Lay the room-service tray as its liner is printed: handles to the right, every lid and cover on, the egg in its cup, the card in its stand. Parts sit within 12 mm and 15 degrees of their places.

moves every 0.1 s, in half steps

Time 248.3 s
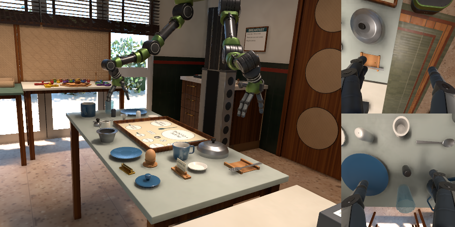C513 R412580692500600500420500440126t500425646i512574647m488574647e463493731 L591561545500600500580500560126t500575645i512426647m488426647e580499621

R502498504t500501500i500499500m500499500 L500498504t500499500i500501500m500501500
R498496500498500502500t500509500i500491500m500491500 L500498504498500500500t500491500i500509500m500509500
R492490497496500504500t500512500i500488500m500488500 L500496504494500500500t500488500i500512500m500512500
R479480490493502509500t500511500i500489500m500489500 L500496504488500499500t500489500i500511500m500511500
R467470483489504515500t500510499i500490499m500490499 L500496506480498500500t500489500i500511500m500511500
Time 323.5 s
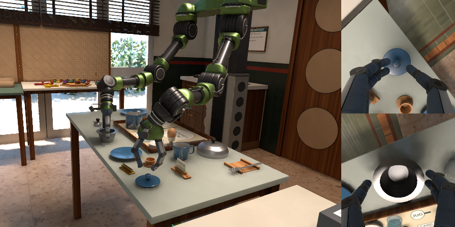C513 R422598566500600500473500596117t500432646i512566646m488566646e474531648 L480594462495598480403500526034t500526646i512475647m488475647e542532545

Ri500495500
Rt500504500i500495500m500495500
Rt500504500i500495500m500494500
Rt500504500i500495500
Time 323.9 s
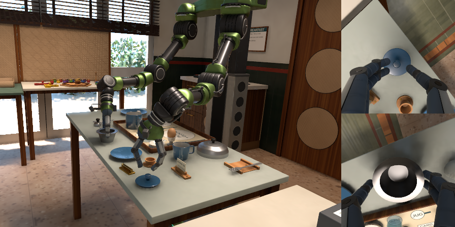C513 R422598566500600500473500596101t500440646i512558646m488557646e474531648 L480594462495598480403500526034t500526646i512475647m488475647e542532545

Rt500504500i500495500m500494500
Rt500499500i500495500m500499500
Ri500494500
Rt500503501i500498501m500497501
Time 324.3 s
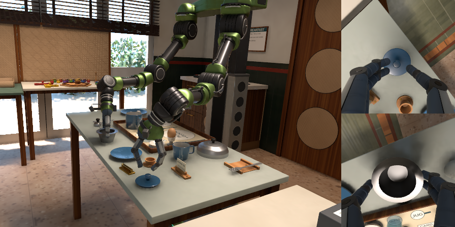C513 R422598566500600500473500596099t500439646i512554646m488556646e474531648 L480594462495598480403500526034t500526646i512475647m488475647e542532545

Rt500509501i500497501m500494501
Rt500512501i500496501m500492501
Rt500510501m500493501
Rt500508501i500494501
hold
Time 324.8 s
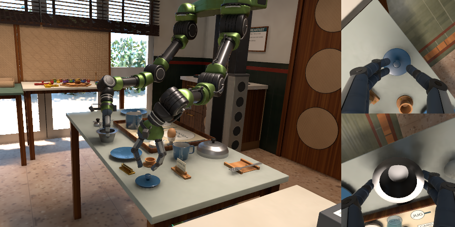C513 R422598566500600500473500596096t500442646i512555647m488555647e474531648 L480594462495598480403500526034t500526646i512475647m488475647e542532545

hold
R500490502i500494500
R502478502
R502458504498502500500
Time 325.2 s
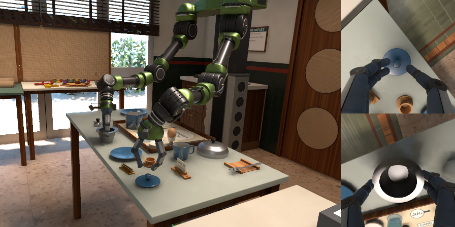C513 R422596566500600500473500596095t500442646i512555647m488555647e474531648 L480594462495598480403500526034t500526646i512475647m488475647e542532545

R505440508
R505414516500506500500
R510396523500506500500
R517390539500508500500
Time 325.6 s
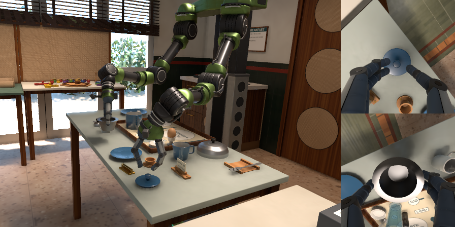C513 R423581568500600499476501597095t500442646i512555646m488555647e476534650 L480594462495598480403500526034t500526646i512475647m488475647e542532545

R522392554500510500500
R530406572502512498500
R537422587502512498500
R542444601502514498500
